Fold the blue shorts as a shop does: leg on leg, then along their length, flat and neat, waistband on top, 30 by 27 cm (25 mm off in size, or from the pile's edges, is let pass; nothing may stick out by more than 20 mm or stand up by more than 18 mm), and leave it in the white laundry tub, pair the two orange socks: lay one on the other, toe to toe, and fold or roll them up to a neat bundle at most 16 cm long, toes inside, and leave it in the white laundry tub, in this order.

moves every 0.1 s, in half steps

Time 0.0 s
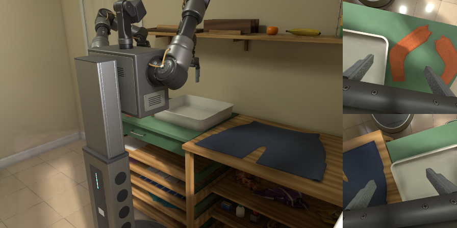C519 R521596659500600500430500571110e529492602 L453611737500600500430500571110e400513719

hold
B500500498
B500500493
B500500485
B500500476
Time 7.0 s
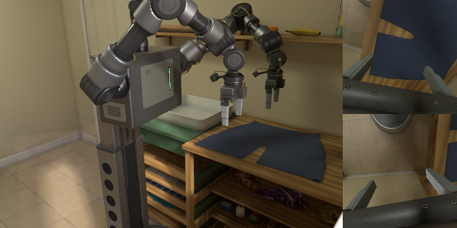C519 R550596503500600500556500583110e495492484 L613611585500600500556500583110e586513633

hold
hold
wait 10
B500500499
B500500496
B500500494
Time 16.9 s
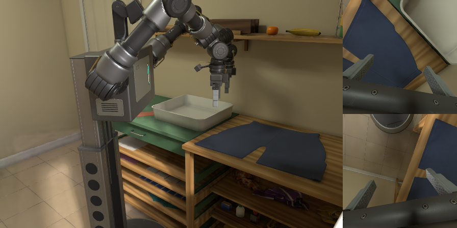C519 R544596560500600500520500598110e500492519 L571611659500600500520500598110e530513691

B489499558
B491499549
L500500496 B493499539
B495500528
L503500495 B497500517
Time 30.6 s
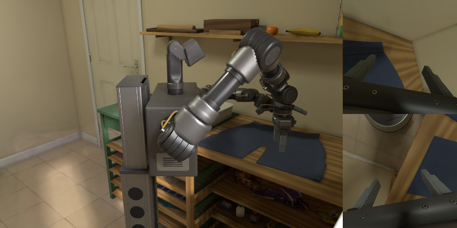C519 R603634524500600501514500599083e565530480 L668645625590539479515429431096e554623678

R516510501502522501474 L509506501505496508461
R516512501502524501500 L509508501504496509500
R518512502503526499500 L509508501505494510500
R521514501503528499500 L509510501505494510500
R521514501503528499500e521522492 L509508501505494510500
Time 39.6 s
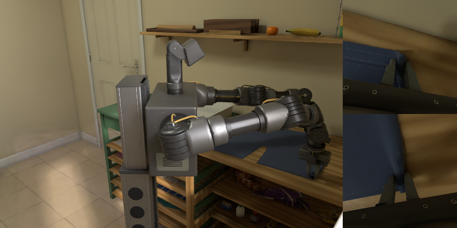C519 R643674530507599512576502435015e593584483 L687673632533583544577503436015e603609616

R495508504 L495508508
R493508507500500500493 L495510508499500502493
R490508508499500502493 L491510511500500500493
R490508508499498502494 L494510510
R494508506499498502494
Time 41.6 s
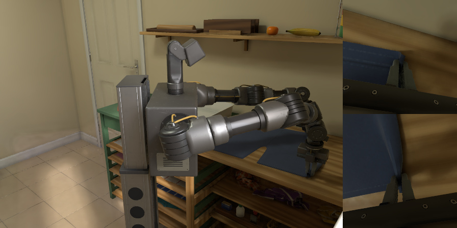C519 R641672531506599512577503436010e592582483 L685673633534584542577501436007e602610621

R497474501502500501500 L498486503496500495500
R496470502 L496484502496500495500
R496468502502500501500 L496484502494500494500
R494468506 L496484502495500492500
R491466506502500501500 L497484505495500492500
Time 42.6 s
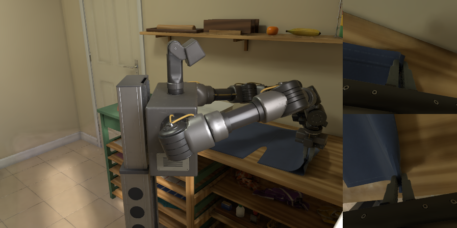C519 R638655535504599515577507436010e590571482 L683664635544583534576486436007e597611635

R482458514502500501500 L491478511494500491500
R478458520503500502500 L489478510492500490500
R476458520 L487478509491500492500
R473460521 L485480512491500492500
R470460521502498501500 L485478512494500491500
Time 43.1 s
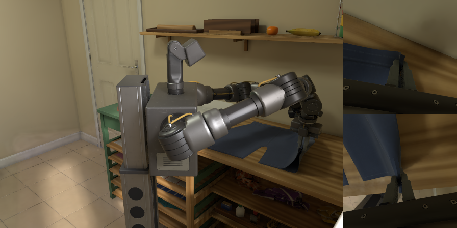C519 R632645539503599516576509436010e587564482 L680659637550582528575476438007e592612644

R468462525503500502500 L483478515494500491500
R467462526503500502500 L483478515492500490500e473490542
R465464530502500504500 L482480514492500490500e470482547
R462464531 L480482516492500490500e469482546
R461466532502500501500 L480484516492500490500e467482545
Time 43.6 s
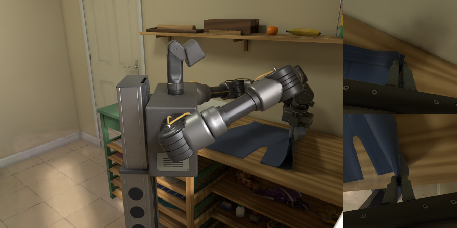C519 R624636546501598518576511437010e584559483 L676654641556579523572466440007e585610655

R459468531503500502500 L479484518492500490500e465486544
R459470531 L478484517492500490500e465494542
R458472533 L478486517494500491500e465500537
R458476533502500501500 L478488517493500493500
R460478534503500502500 L479488518491500492500
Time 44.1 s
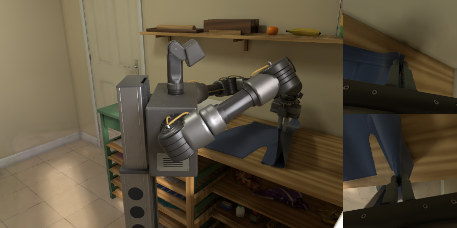C519 R614629554500598520576513437010e582554486 L671650645562576518569457442007e577608664

R458482533 L479490518492500490500
R458482533 L479490518494500491500
R458484533502500501500 L479490518494500491500
R459486531503500502500 L478492517494500491500
R462488531 L479494518495500492500
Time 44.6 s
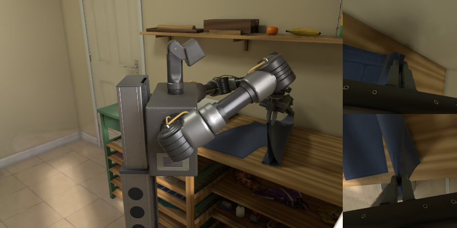C519 R604625562499598522576515437010e580552489 L665648650568572514566448445007e568609672

R463490529 L480494516494500494500
R466492528501500503500 L482496514494500494500
R467492526 L483496513494500494500
R471494524502500501500 L484498514496500495500
R472496522 L486496510496500495500
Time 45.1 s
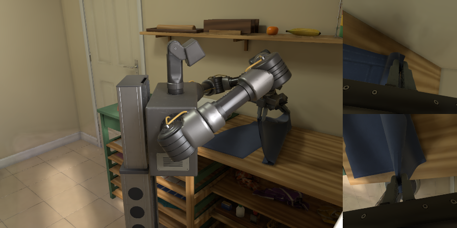C519 R596623569497597523576517437010e578551493 L661647654571569510563443448007e560609678

R474496519502500501500 L486496510496500495500
R478498517502500501500 L487498509496500495500
R482498514502500501500 L489498510498500496500
R483500513 L492498505498500496500
hold
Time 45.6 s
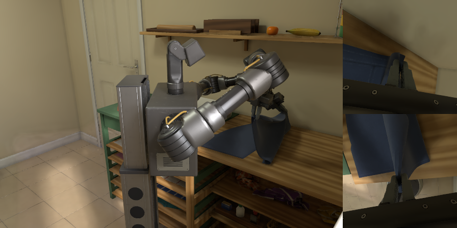C519 R591622574497597524576518437010e577551496 L658647656574567509561439449007e555609681

L499500502
R500498500
hold
hold
hold
hold
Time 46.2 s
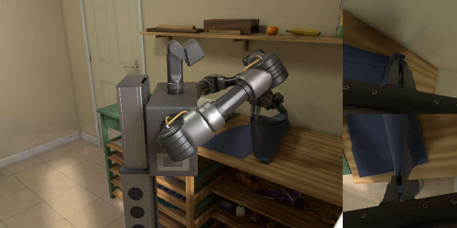C519 R590622574497597524576518437010e577551496 L658647656574567508561439450007e554609681

hold
hold
hold
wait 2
R499500497 L502500497
R500500496 B500500502
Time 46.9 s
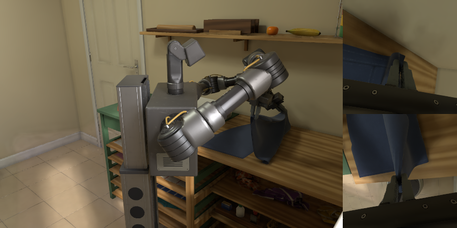C519 R590622574497597524576518437010e577551496 L658647656574567508561439450007e554609681

L503500495 B500500504
R502498497 L503498495 B500500506
R500500496500502500500 L504498493500502500500 B500500507
R503500492 L507498488 B500500508
R502500489500504500500 L511498483500502500500 B500500509
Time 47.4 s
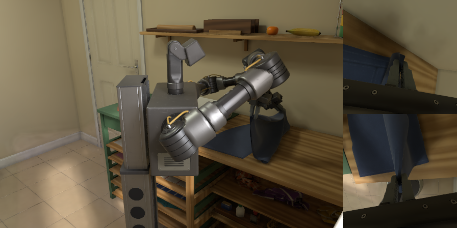C519 R590622575497597524576518438010e578551497 L657647658574567509562439450007e553609681

R506498487 L515500479501504498500 B500500510
R507498485500504500500 L517500477 B500500511
R505498484500504500500 L519500474500504500500 B500500512
R506500483500506500500 L521498471500506500500 B500500514
R507500481500506500500 L523500467500506500500 B500500515
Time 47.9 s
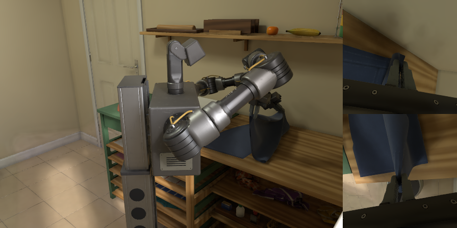C519 R589622576497597524577518439010e581551498 L656647659574567510562439451007e551610681

R508500479500506500500 L524500465500506500500 B500500516
R508498476500506500500 L529498461500506500500 B500500517
R510498473500506500500 L530498460500506500500 B500500518
R511498471500508500500 L532500456500508500500 B500500519
R511500471500508500500 L534500453501508498500 B500500520
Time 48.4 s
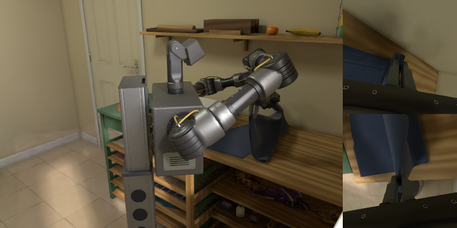C519 R589622577496597524577518439010e586551498 L654647661573567511563439451007e550612681

R511500471500508500500 L535498451501508498500 B500500521
R512500470500508500500 L537498448500508500500 B500500521
R514500466500508500500 L540498447500508500500 B500500521
R515500465500510500500 L542500444500510500500 B500500522
R513498464500510500500 L542500444500510500500 B500500524
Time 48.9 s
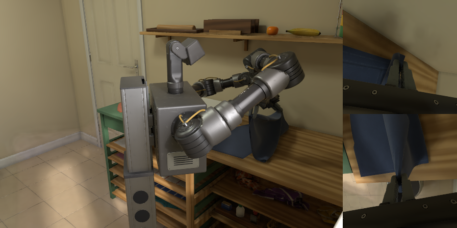C519 R589622578496597524578518440010e592552499 L654647662573567511563439452007e548613679

R512498465500510500500 L540500443500510500500 B500500524
R513498464500510500500 L542498441499510497500 B500500524
R516500463500510500500 L545498439501510498500 B500500524
R517500461500510500500 L548498438500510500500 B500500524
R515500460499510502500 L549498436500510500500 B500500525
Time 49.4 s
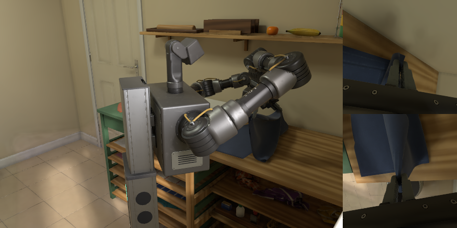C519 R589622578496597524578518440010e598552500 L653647663573567511563439452007e546614677

R514500462499512502500e507496462 L547500435500510500500 B500500525
R514498462500512500500 L547500435501512498500 B500500525
R515498460500510500500 L547500435500512500500 B500500524
R515498460500510500500 L547498435500510500500 B500500524
R517500461500510500500 L549498434498510499500 B500500524
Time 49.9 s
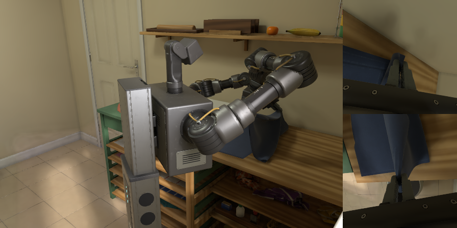C519 R588622578496597524578518440010e604552501 L654647662573567512563439452007e545613673

R517500461500512500500 L547498435501510498500 B500500524
R514500462500512500500 L545500439500512500500 B500500524
R514500462500510500500 L545498439500512500500 B500500524
R514500462500510500500 L545498439500510500500 B500500523
R514498462500510500500 L545498436501510498500 B500500522
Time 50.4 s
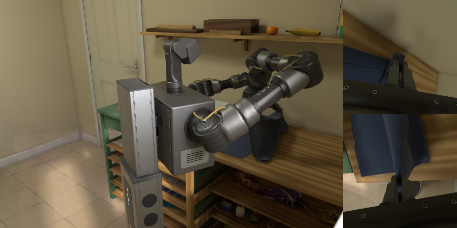C519 R589622578496597524578518440010e610553502 L654647662573567511563439452007e543612668

R514498462500510500500 L545500436501510498500 B500500521
R515498465500510500500 L544500440500510500500 B500500521
R514500466500510500500 L542500444500510500500 B500500520
R513500468498510499500 L540498447500510500500 B500500519
R513500468498508499500 L537498448498508499500 B500500518
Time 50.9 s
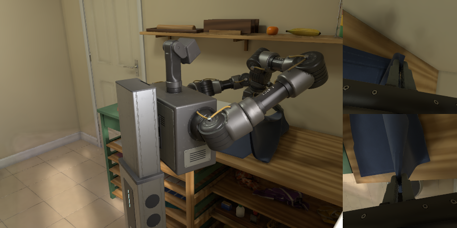C519 R589622577496597524577518439010e615553503 L655647661574567510562439451007e543610663

R512498470500508500500 L536498450500508500500 B500500517
R512498470500508500500 L535500451500508500500 B500500516
R511500471500508500500 L534500453501508498500 B500500515
R510500473500508500500 L531500458501506498500 B500500514
R508500476500506500500 L527498460500506500500 B500500513
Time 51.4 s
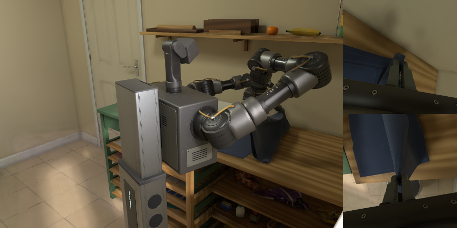C519 R589622576497597524577518439010e618554504 L656647659574567510562439451007e543609657

R509498478500506500500 L526498462500506500500 B500500512
R508500479499506502500 L524498465500506500500 B500500510
R507500481499506502500 L525500468500506500500 B500500509
R506500483500504500500 L522498472 B500500508
R505498484500504500500e500494481 L518500476500504500500 B500500507
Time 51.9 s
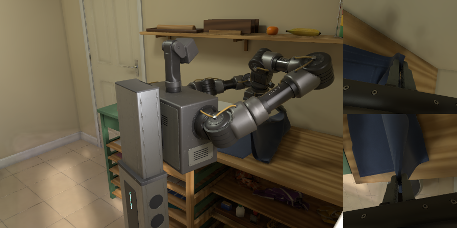C519 R590622575497597524576518438010e621554504 L658647657574567509562439450007e544607652

R504498486500504500500 L514498478500504500500 B500500505
R505500489 L511498483 B500500503
R504500490500502500500 L511498483501502498500 B500500502
R503500492500502500500 L509500489501502498500
L507500493500502500500
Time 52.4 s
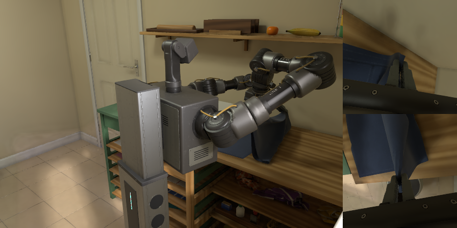C519 R591622573497597524575518437010e621553502 L659647655574567508561439449007e545606649

R500500496 L504500493
hold
L501500498
hold
hold
hold
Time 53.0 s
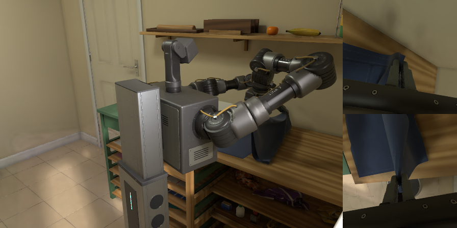C519 R591622573497597524575518437010e621554502 L660647654574567508561439449007e546605647

hold
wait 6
R493498503 L496500502
R487498509e489484510 L492498505
R482496514e483476515 L490498508
R479496518498500499500e481474519 L488498511499502502500
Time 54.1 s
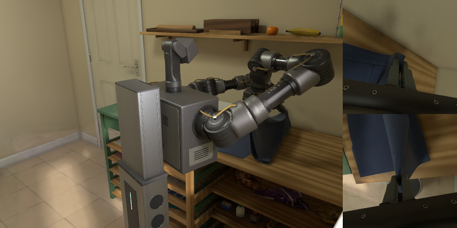C519 R588622575497597524575518437010e620551503 L658647655574567508561439449007e545606649

R477496518497500501500 L485498512
R477496518 L485498512
R473496521 L483498513499500502500
R471496524498500499500 L482498514
R467496526 L480498516499502502500
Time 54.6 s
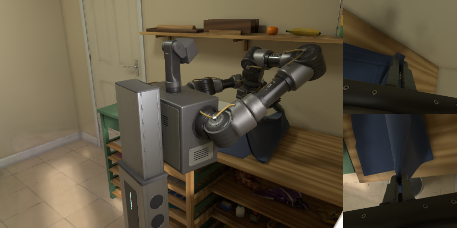C519 R583621579497597522575517436010e616548511 L655646658573568507561440449007e542606653

R466498528497500501500 L480500516
R464500527497498501500 L479500518499502502500
R463502529497500501500 L479500518
R462504531497500501500 L478500517499500502500
R461506532497500501500 L477502518499500502500
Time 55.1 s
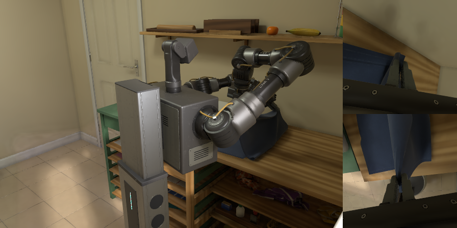C519 R573622587497598519575515436010e611546522 L649646662572569505561440449007e538607658

R461508532496498500500 L477504518500502504500
R461510532 L476506520
R461512532497500501500 L477504518499502502500
R459514531497500501500e469498546 L477506518499502502500
R461518532 L477508518498502503500
